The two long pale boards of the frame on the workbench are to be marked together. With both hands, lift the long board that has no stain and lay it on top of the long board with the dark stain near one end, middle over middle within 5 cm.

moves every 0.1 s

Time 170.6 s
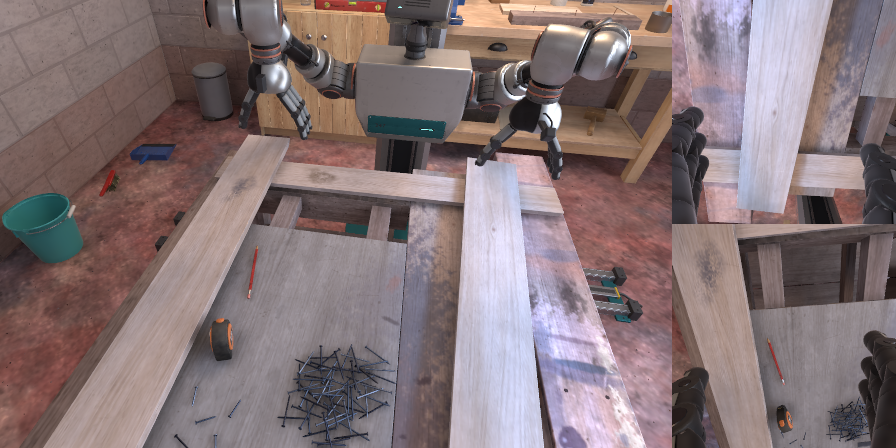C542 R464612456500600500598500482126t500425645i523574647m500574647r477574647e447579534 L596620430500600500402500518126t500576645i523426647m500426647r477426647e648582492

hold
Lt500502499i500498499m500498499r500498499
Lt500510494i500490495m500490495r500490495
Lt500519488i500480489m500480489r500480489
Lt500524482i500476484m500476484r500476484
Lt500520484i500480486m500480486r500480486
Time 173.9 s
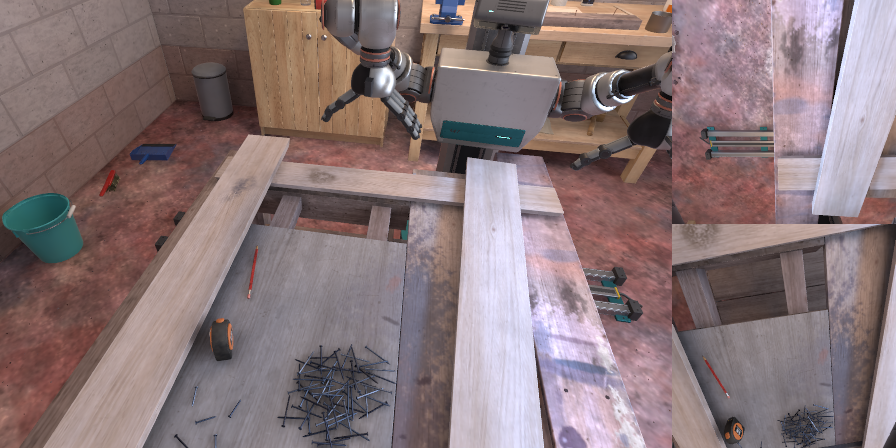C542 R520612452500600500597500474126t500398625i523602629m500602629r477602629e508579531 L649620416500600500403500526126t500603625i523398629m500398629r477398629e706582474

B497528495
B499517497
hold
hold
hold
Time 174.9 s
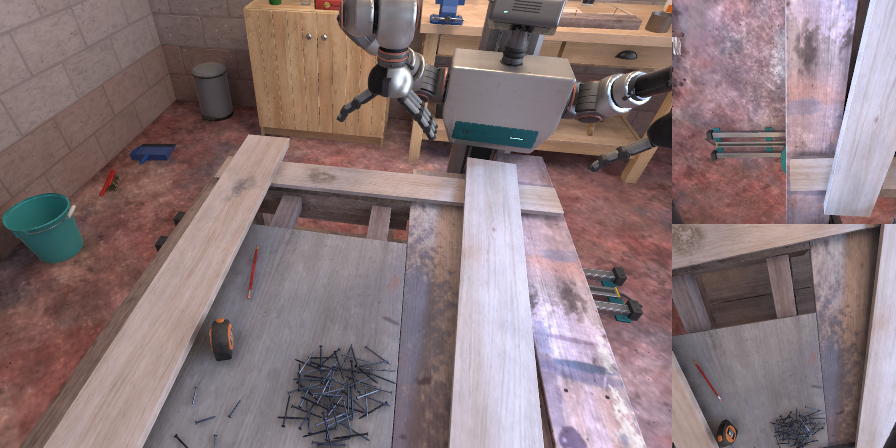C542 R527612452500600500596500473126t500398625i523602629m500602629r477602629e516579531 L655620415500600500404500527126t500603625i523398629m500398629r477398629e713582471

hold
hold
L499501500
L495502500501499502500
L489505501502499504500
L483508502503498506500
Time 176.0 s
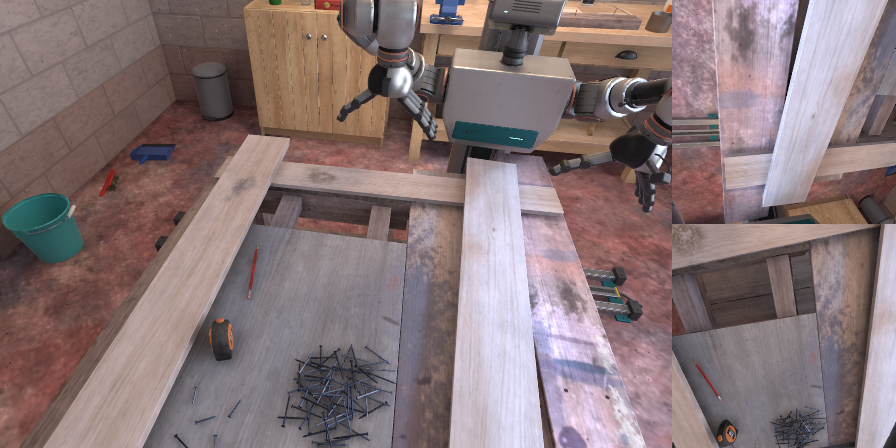C542 R527612452500600500596500473126t500398625i523602629m500602629r477602629e516579531 L632629418472595516405470509126t500603625i523397629m500397629r477397629e709591464

L452512510517488519500e496532482
L450509510522485520500e496537482
L451505509527483521500e495540482
L452500507531481520500e495544483
L456496503536479520500e496546484
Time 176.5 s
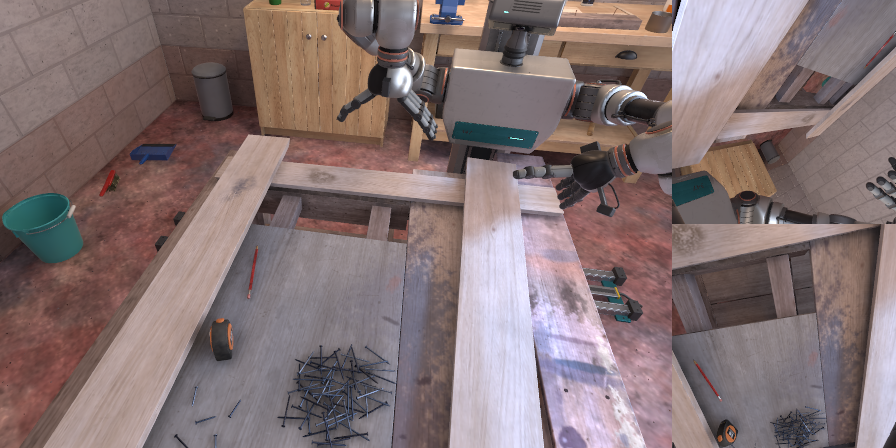C542 R527612452500600500596500473126t500398625i523602629m500602629r477602629e516579531 L604631424433563540426447459126t500603625i523397629m500397629r477397629e705611455

L462492496542479519500e496549487
L470490486547479518500e498555490
L478486474554478519500e501558493
L491471458560477522500e505554496
L508453442563479524500
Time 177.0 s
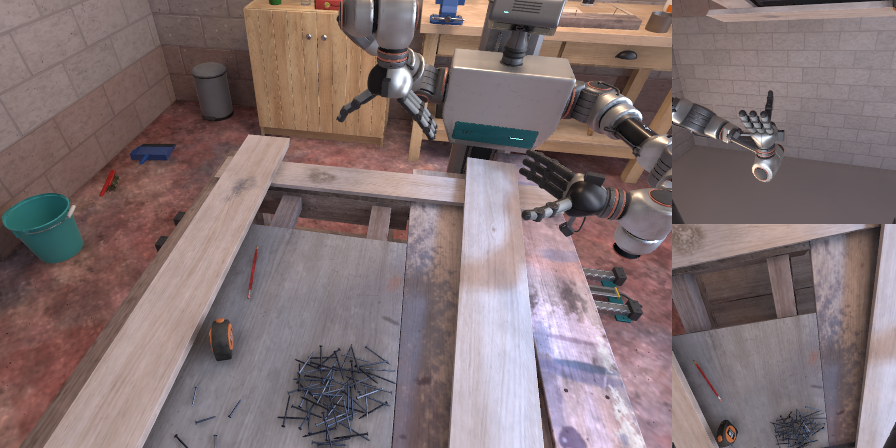C542 R527612452500600500596500473126t500398625i523602629m500602629r477602629e516579531 L592618409406491532468503405126t500603625i523397629m500397629r477397629e704638450

L525450431564482525500
L537463424566485525500e513531503
L545484421568491525500e513529504
L535504429567498524500e506525504
L495515452563507522500e484518501
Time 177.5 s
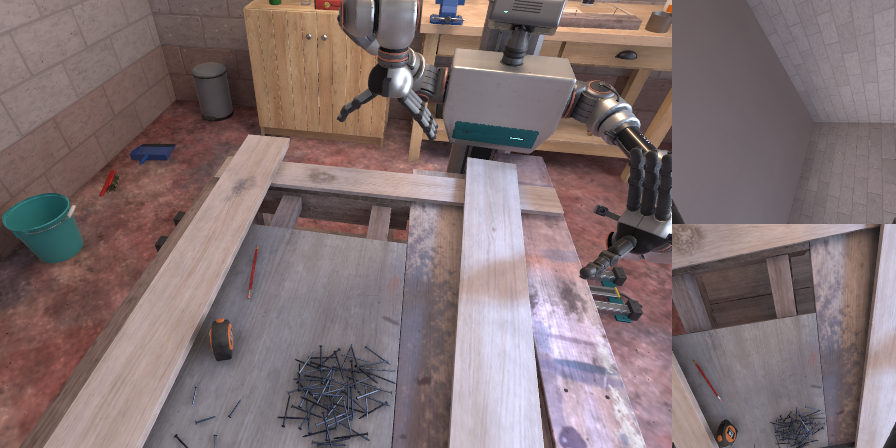C542 R527612452500600500596500473126t500398625i523602629m500602629r477602629e516579531 L609606368419448471459584465126t500603625i523397629m500397629r477397629e709652451

L447520482556515518500e460510498
L419526504549517510500e451506499
L429528511533509494500e464504501
L458528511512500479500
L485530506503499473500e499502500
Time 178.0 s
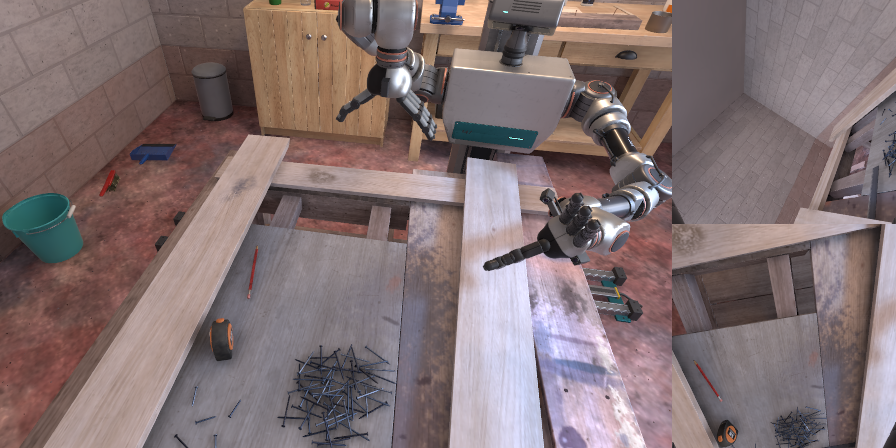C542 R526612452500600500596500473126t500398625i523602629m500602629r477602629e516579531 L579622370413476457463590525126t500603625i523397629m500397629r477397629e691654451

L505536497510502474500e510494499
L517540494520506478500e514489499
L525538498524509483500e515487498
L526531510524512486500e514486497
L525522520522515489500e514488499
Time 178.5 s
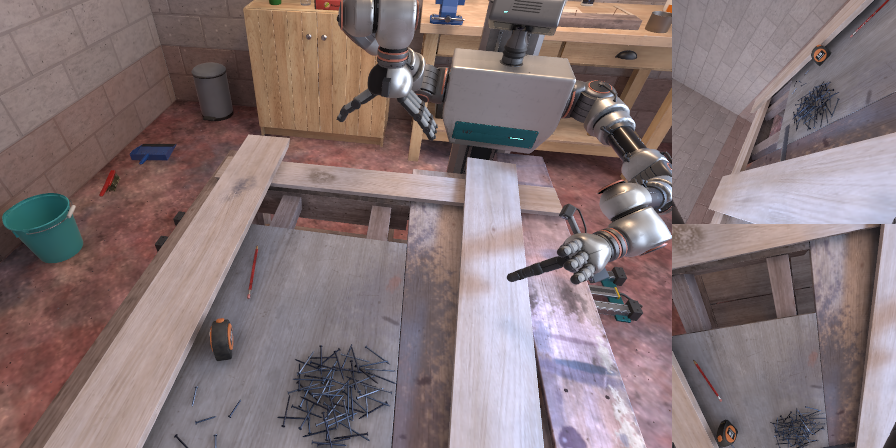C542 R527612452500600500596500473126t500398625i523602629m500602629r477602629e516579531 L589642372406520473500580560126t500603625i523397629m500397629r477397629e699650450

L524513526521516492500e513486499
L524510526523515496500e513488500
L524510519527510500500e511492500
L523510509531504502500e509496501
L522509503532500503500e509496501
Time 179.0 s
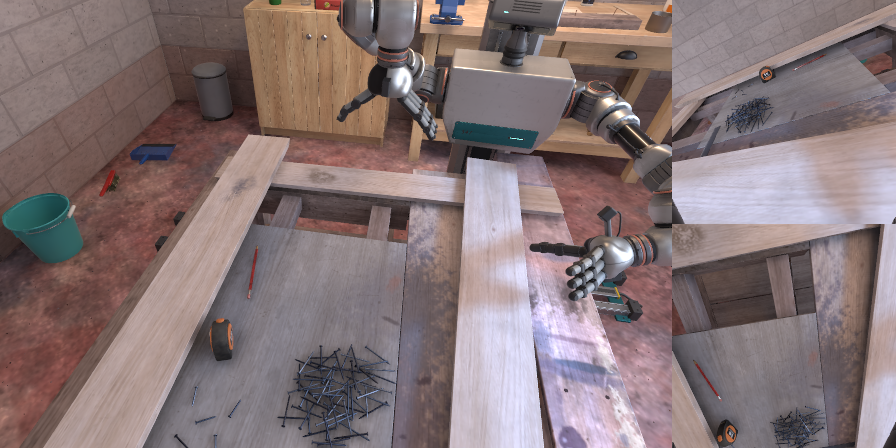C542 R527612452500600500596500473126t500398625i523602629m500602629r477602629e516579531 L602648383403526503514541590126t500603625i523397629m500397629r477397629e706646450

L520508501529498504500e511496501
L519505500525498503500e510496501
L516503500521499503500e507499501
L513501500517500503500e503500500
L510500499513500502500e503499501
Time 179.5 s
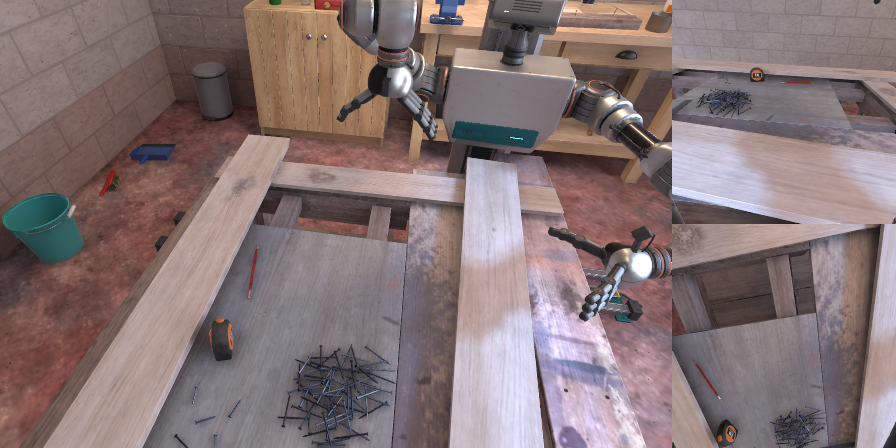C542 R527612452500600500596500473126t500398625i523602629m500602629r477602629e516579531 L611650383402517509510501600126t500603625i523397629m500397629r477397629e711645451

L507500500509500502500e502499500
L504500500505500501500
hold
hold
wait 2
R503501498499499498500
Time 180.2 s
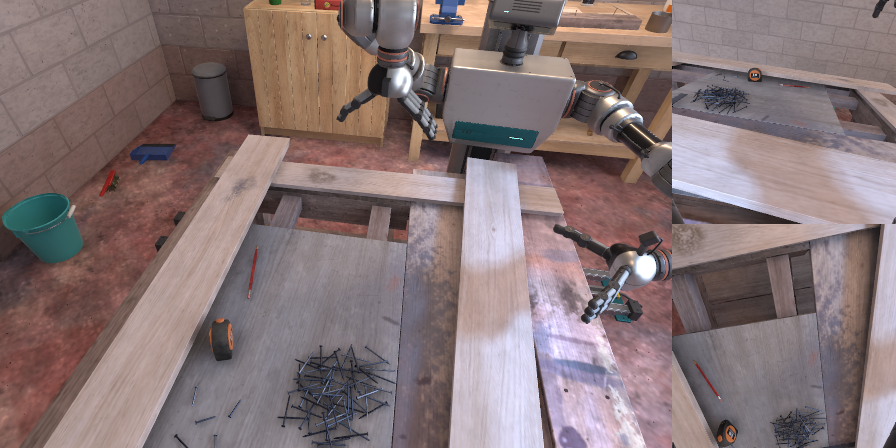C542 R527612452500600500596500473126t500398625i523602629m500602629r477602629e516579531 L612650383402515510510495599126t500603625i523397629m500397629r477397629e712645451

R507502493497498496500
R512504488496497493500
R517504484494496489500e497506496
R522504480491496486500e495508497
R526502476489496482500e493511496
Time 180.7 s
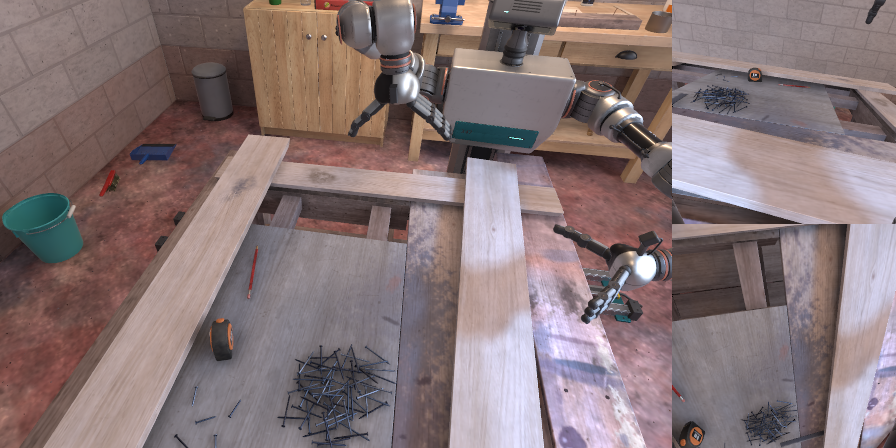C542 R535614445517598491596482480126t500398625i523602629m500602629r477602629e515582529 L612650383402515510510495599126t500603625i523397629m500397629r477397629e712645451

R529498473488496479500e492513494
R531494469486498476500e490516494
R531488466484500472500e489519494
R528480463483503469500e488521494
R523474460483506467500e488522493
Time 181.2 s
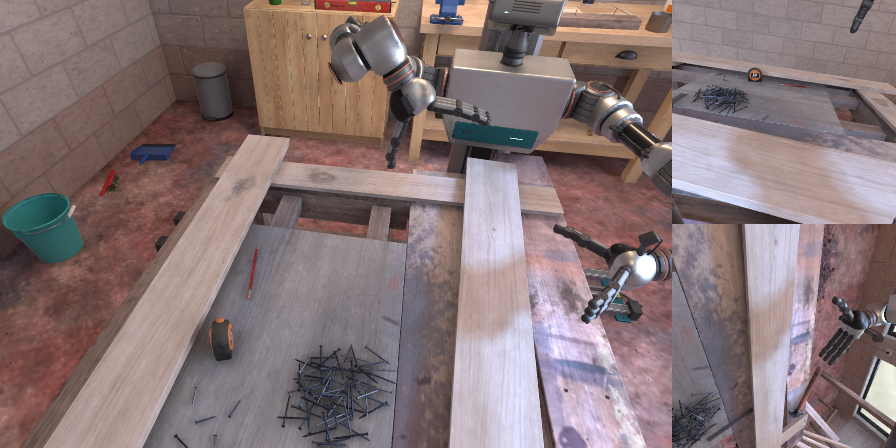C542 R553608426559574468576436493126t500398625i523602629m500602629r477602629e511591524 L612650383402515510510495599126t500603625i523397629m500397629r477397629e712645451

R522474459483507468500e489523492
R529481460483506472500e493523490
R538489462484507476500e497521489
R541495464487509478500e499521487
R536500466491511479500e500522486
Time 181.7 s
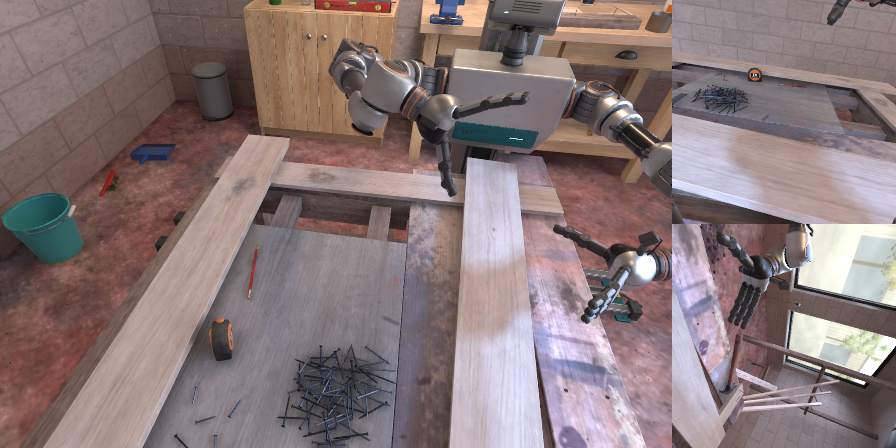C542 R571598404579526445536407508126t500398625i523602629m500602629r477602629e509602517 L612650383402515510510495599126t500603625i523397629m500397629r477397629e712645451

R529508468495514481500e500524487
R522515468499518483500e501525487
R511518466502521484500e503526486
R498522465507523485500e504526486
R490534468513524488500e505526486
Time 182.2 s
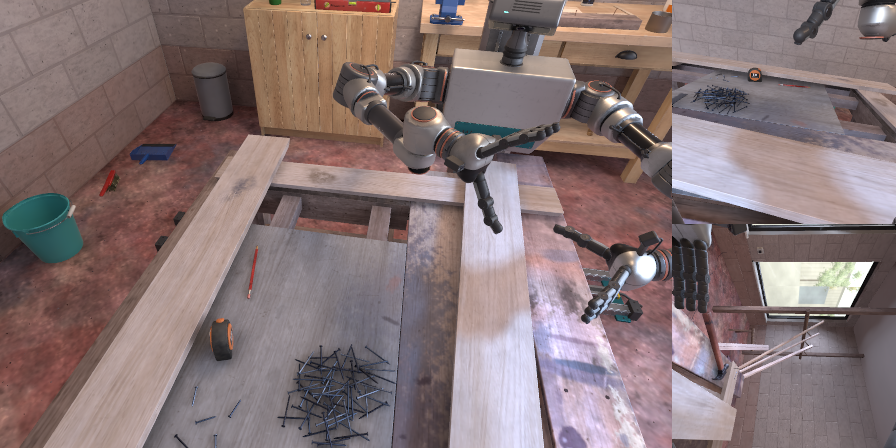C542 R579606385561505421507400499126t500398625i523602629m500602629r477602629e512614509 L613650383402515510510495599126t500603625i523397629m500397629r477397629e712645451

R491550477520523492500e505525488
R494565487526519495500e505527489
R486566493530515494500e505526490
R471555495530513488500e503521493
R463544498527511482500e499514498
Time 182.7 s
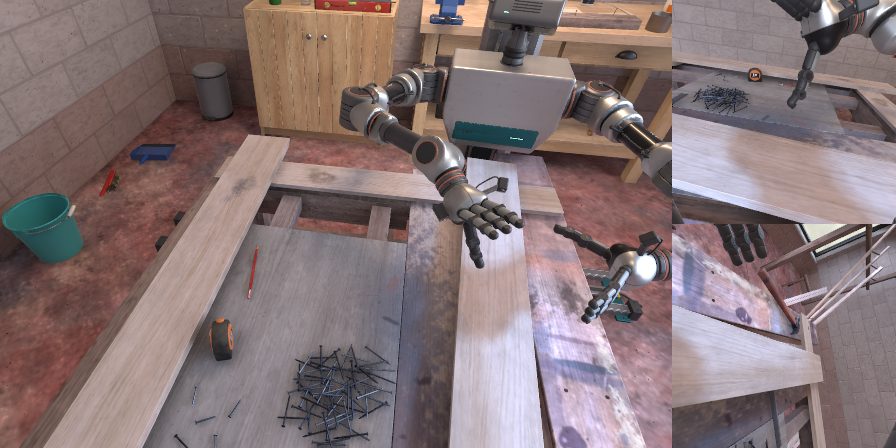C542 R569637377537539415483413453126t500398625i523602629m500602629r477602629e514627504 L613650383402515510510495599126t500603625i523397629m500397629r477397629e712645451

R466537502525508480500e498512500
R476532507523505479500
R486528511521502479500
R493523514519498479500
R499517516517496478500e499508501
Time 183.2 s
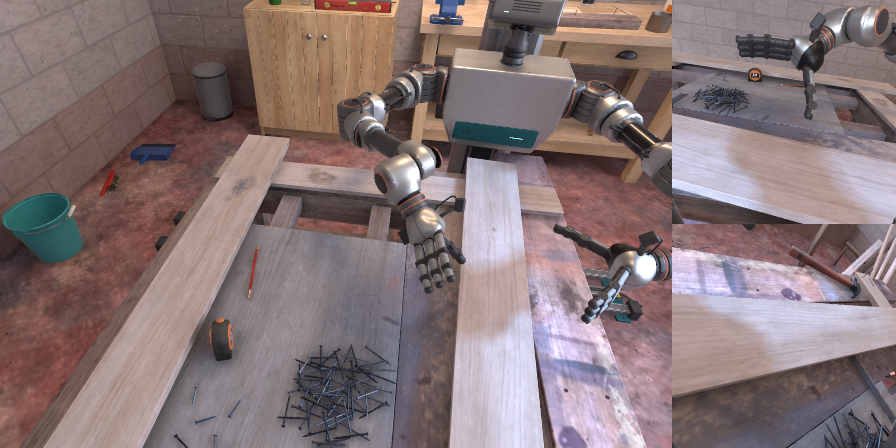C542 R558655382551554433452454426126t500398625i523602629m500602629r477602629e513635504 L612650383402515510510495599126t500603625i523397629m500397629r477397629e712645451

R504510517514495479500e498506501
R506503517511494480500e499508500
R506498516509493480500e500508500
R506494514507493481500e500508499
R505490512504494483500e499505500
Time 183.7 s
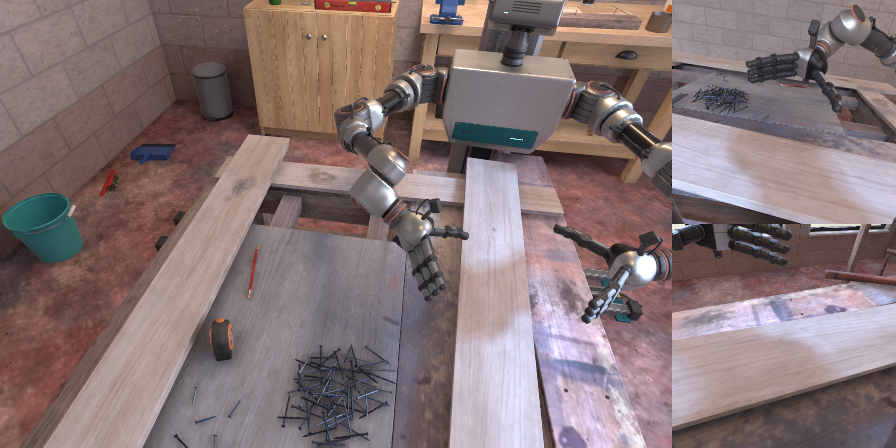C542 R561656391577541451450491414126t500398625i523602629m500602629r477602629e511639505 L612650383402515510510495599126t500603625i523397629m500397629r477397629e712645451

R504490511503494485500e499507500
R502490509502495488500e500506500
R502492507501496490500e500504500
R501493505501497492500e500503500
R500495503500498495500
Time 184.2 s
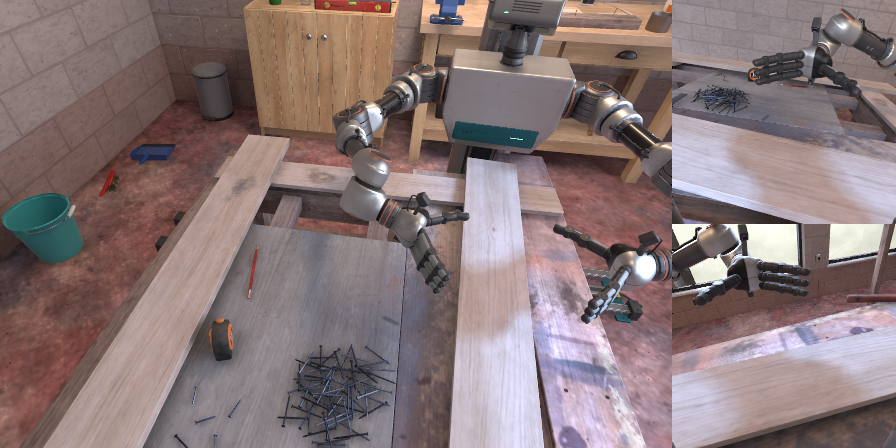C542 R563650396588524458456504410126t500398625i523602629m500602629r477602629e511641506 L612650383402515510510495599126t500603625i523397629m500397629r477397629e712645451

R500498502500499497500
hold
hold
R502504497 L497505498
R504511494501500500500 L494512497501500499500
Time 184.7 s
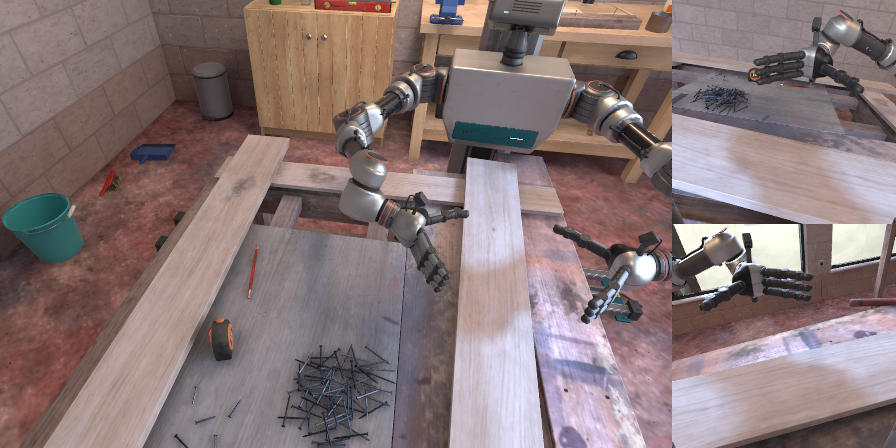C542 R563650396589521459457505410126t500398625i523602629m500602629r477602629e512642505 L612650383402515510510495599126t500603625i523397629m500397629r477397629e711645451

R506522489503500500500e515513489 L490522494502500497500e482511499
R507530487503500499500 L488531492502500496500e475513498
R508536487504500499500 L487537493502500496500e475508499
R507537489504500499500 L488537495502500496500e474507499
R506534492 L491534497502500497500
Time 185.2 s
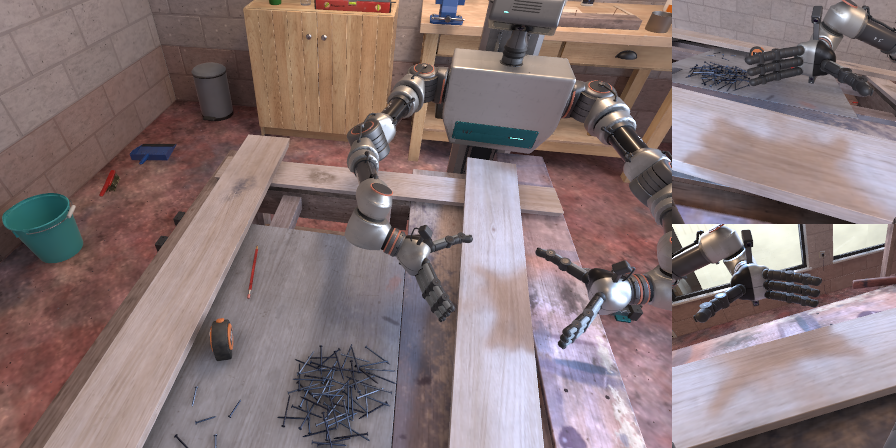C542 R567667390589522461458512410126t500398625i523602629m500602629r477602629e523649498 L606667379403521512510490599126t500603625i523397629m500397629r477397629e698650450

R505531495501501500500 L494531498
R504525497 L495526499
R503519498 L496519500500500499500
R503512499 L497512500
R503507499 L497508501
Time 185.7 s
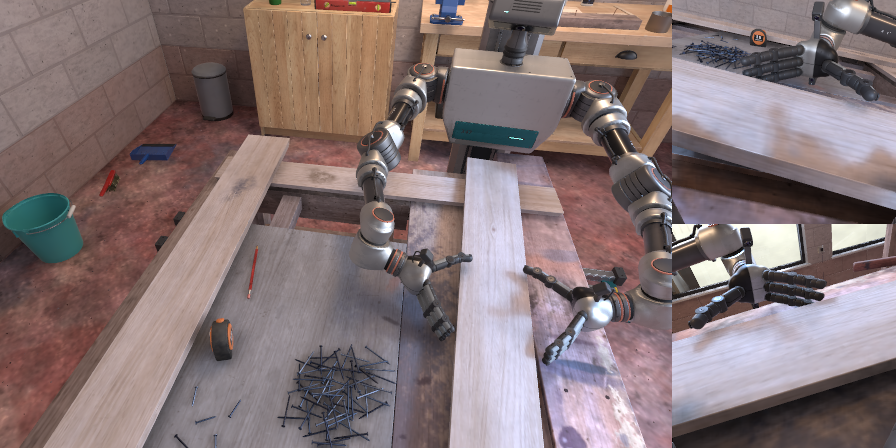C542 R569680388589522461457513411126t500398625i523602629m500602629r477602629e529654495 L603680379403522512510489599126t500603625i523397629m500397629r477397629e690654451

R505503498 L494504502
R509501498 L491501502
R512500499500499500500 L490500504
R513500500500498500500 L489499506500501500500
R513500500500498500500 L490500507500502500500
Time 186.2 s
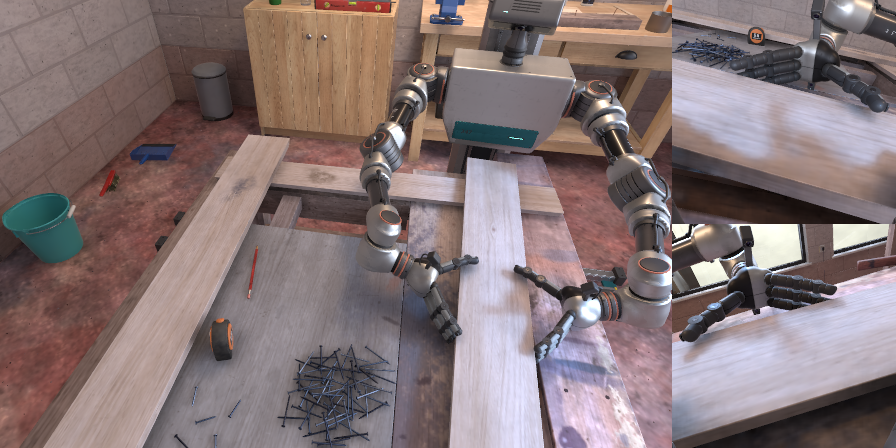C542 R573681387589523461457513410126t500398625i523602629m500606626r477602629e531655494 L599681381403523512510489599126t500603625i523397629m500395627r477397629e689656451

R515500501500497500500t500503503i500497502m500493505r500497502 L490500507t500496503i500504502m500506504r500504502
R515499502t500509508i500490506m500486510r500490506 L490499507500503501500t500491508i500510506m500514509r500510506
R515499502500495499500t500512510i500487508m500481513r500487508 L490499508t500487511i500513508m500518513r500513508
R515499503500493499500t500512510i500488507r500488507 Lt500488510i500513509r500513509
Rt500512509i500489507r500489507 L490499510t500488509i500511507r500511507
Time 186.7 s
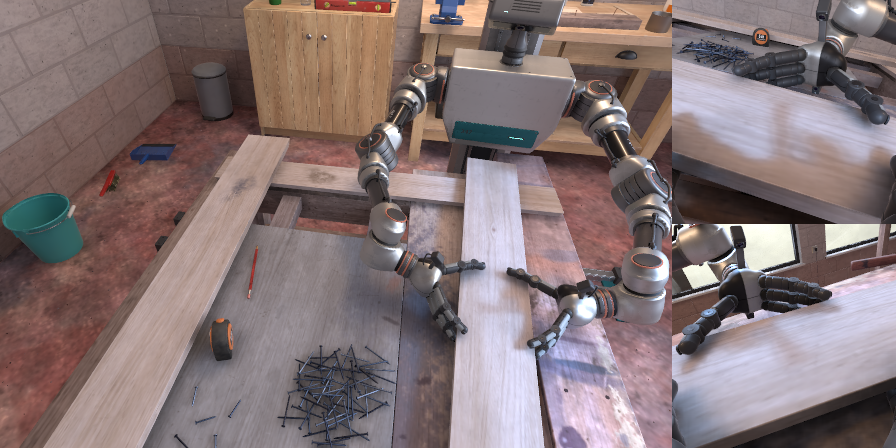C542 R575681387587523457454513412126t500407633i523590636m500606626r477590636e528657496 L597681381403522509506489599126t500593634i523410636m500395626r477410636e693658451

R516499504t500512508i500489507r500489507 Lt500494504i500507504r500507504
Rt500512508i500488508m500497503r500488508 Lt500499501i500502501m500503503r500502501
Ri500493505r500493505 Lt500494503i500503502m500507505r500504502
Rt500505503i500498501m500491507r500498501 Lt500485507i500508504m500511509r500508504
Rt500516506i500493503m500481514r500493503 Lt500475510i500513506m500517513r500514506
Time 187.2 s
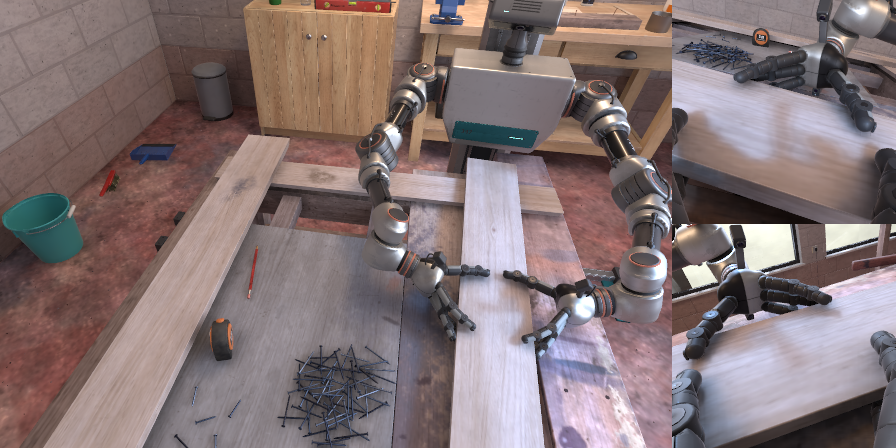C542 R576681387587523457454513412126t500420643i523578645m500610622r477578645e528657496 L597681381403522509506489599126t500583640i523418642m500392624r477417641e693658451

Rt500526508i500487504m500476517r500487504 Lt500476509i500513505m500518514r500514506
Rt500527507i500486504m500476516r500486504 Lt500480506i500510504m500519514r500512505
Rt500522505i500489504m500476516r500489504 Lt500490504i500502501m500523515r500506503
R515498505498491500500t500516503i500493502m500475515r500493502 L492499509497507501500t500501500i500496498m500521513r500502501
R516497506497491501500t500512502i500495502r500495502 L492498510496508501500t500508498i500492497m500519512r500498500
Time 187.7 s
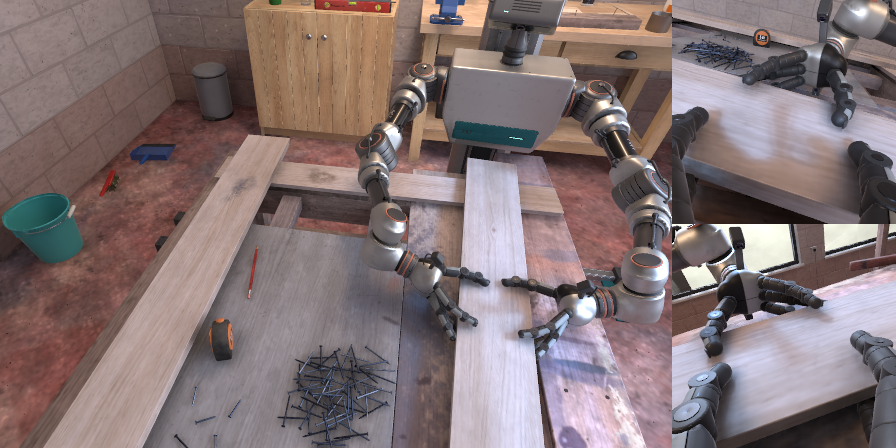C542 R575680386587523457453513413126t500444650i523563650m500605626r477563650e528657496 L597681381403522508506488599126t500566647i523429646m500395626r477424644e693658451

R516496506496491501500t500511501i500496501m500474515r500496501 L491496511495508501500t500510496i500492497m500517511r500497499
R516494505494491502500t500514502i500495502m500472517r500495502 L491493512493508501500t500511495i500493497m500516510r500495498e489493499
R516490505493491502500t500508501i500498501m500473516r500498501e513490490 L491489512492508501500t500511495i500495498e488490498
R516485505493490502500t500503501i500501500m500475515r500501500e515487491 L490483511491509502500t500510495m500515509r500494497
R515476505493490503500t500499500i500503499m500476514r500503499 L490474511t500508497i500498499m500514509
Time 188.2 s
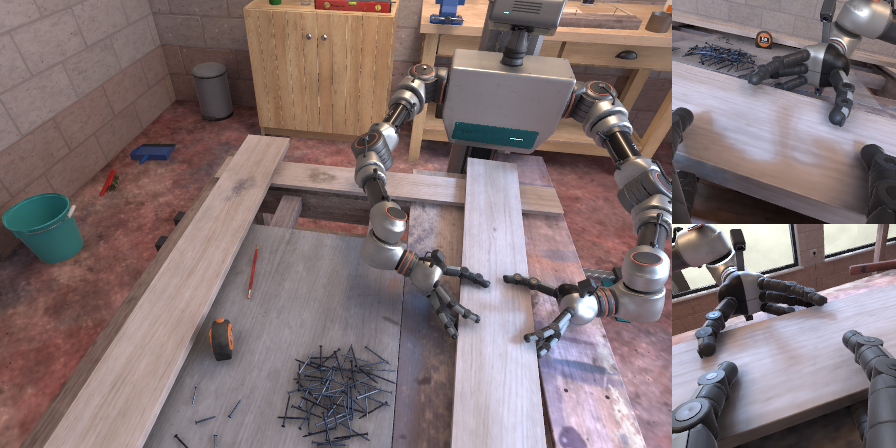C542 R575679387587522456453511412126t500449652i523558651m500604627r477559651e525656498 L598680380403521507505490599126t500576643i523420642m500396627r477424645e697657451

R515467505t500498500i500504499m500477514 L489466512t500506498i500498499
R515462506t500498499r500504499 L489460512t500501500i500501500m500515509r500496498
R516461506t500497499i500503499m500478513 L489459512t500497502i500502501m500516510r500498499
R516463505 L489461511t500492503i500504502m500518511r500501500
R515465505t500496499r500503499 L489463511t500490504i500505502
